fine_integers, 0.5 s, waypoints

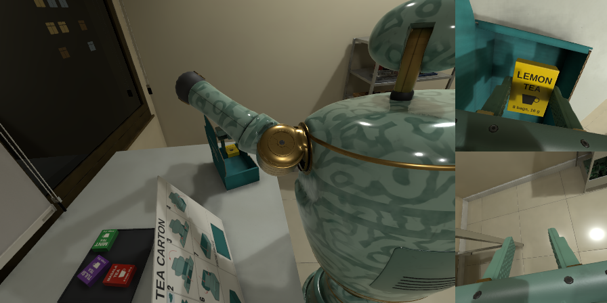R 476 -190 130, 64 15 -75, 2 -98 -18, 50. L 483 383 92, 0 0 -100, 30 -95 0, 54. Base. Camera -366 322 631, 84 8 -54, 1 -99 -13
47555,-18975,12993,-27838,599,-10093,5019,48291,38315,9245,-31009,-4810,30,5394,0,0,0

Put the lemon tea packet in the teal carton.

47589,-18942,12961,-27842,597,-10086,5019,48155,38211,2353,-31009,-4822,49,5164,-10,-2,-2
